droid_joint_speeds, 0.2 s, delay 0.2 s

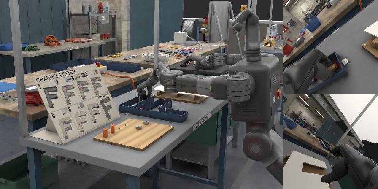R joints 68 88 -56 136 19 -70 80, 485 -394 161, 61 -22 -77, 72 -26 64, 86, tips 15 -4 124, 21 98 125, 4 97 125, -12 98 122, -28 98 106. L joints 92 -12 -87 45 50 -70 64, 649 -123 5, 3 -1 -100, -100 -1 -2, 1, tips 15 -36 123, 16 -60 125, 7 -45 63, -10 -43 56, -22 -42 51. Torso joints 211. Base. Camera -293 1636 566, 46 -85 -25, -88 -48 1

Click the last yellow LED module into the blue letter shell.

[0.00, 0.01, 0.00, 0.02, 0.00, -0.01, 0.01, 0.10, 0.000, 0.000, 0.000, 0.000, 0.000, 0.000, 0.000, 0.000, 0.000, 0.000, 0.000, 0.000, 0.000, 0.000, 0.000, 0.11, 0.03, 0.08, 0.09, 0.04, -0.13, -0.03, 1.00, 0.000, 0.000, 0.000, 0.000, 0.000, 0.000, 0.000, 0.000, 0.000, 0.000, 0.000, 0.000, 0.000, 0.000, 0.000, 0.000, 0.000, 0.000, 0.00]
